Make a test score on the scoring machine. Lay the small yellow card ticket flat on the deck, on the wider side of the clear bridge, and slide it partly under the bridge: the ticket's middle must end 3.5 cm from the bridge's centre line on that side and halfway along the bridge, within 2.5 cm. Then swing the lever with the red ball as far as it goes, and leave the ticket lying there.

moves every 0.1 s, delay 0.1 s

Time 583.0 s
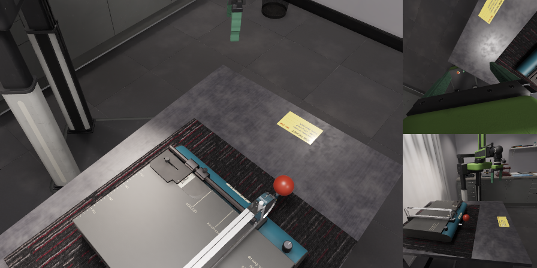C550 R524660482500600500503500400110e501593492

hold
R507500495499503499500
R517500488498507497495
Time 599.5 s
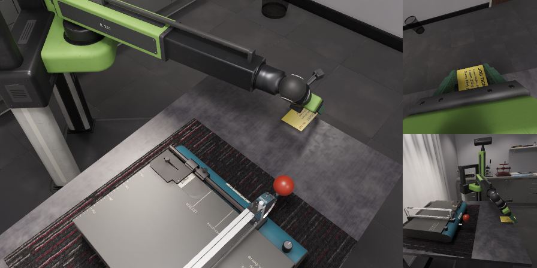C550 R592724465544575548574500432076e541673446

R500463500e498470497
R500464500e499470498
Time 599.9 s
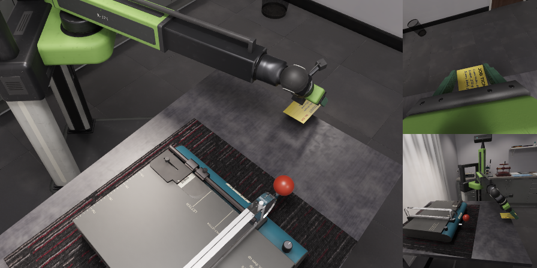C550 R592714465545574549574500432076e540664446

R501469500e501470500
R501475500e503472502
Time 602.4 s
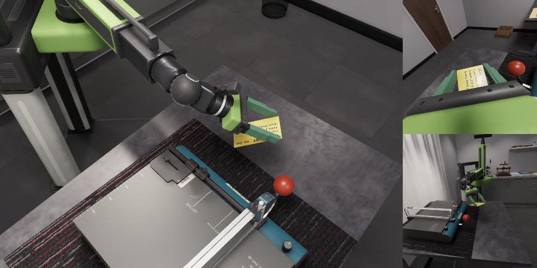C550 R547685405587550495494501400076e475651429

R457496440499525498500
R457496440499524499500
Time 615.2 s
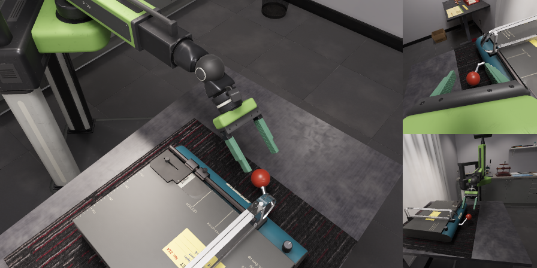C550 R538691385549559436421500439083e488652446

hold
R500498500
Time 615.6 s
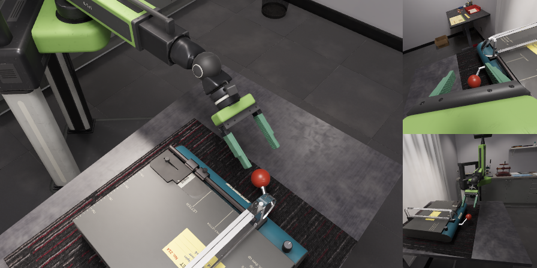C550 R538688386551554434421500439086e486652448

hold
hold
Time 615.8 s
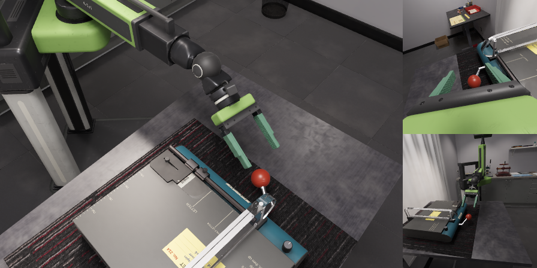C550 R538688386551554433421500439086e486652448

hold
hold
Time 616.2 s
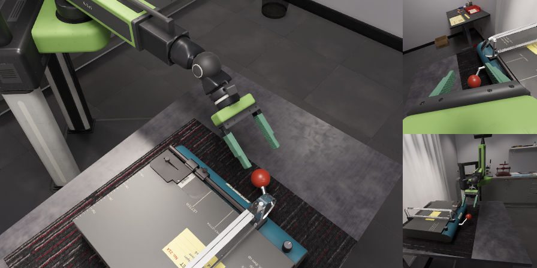C550 R538688386551554433421500439086e486652448

done
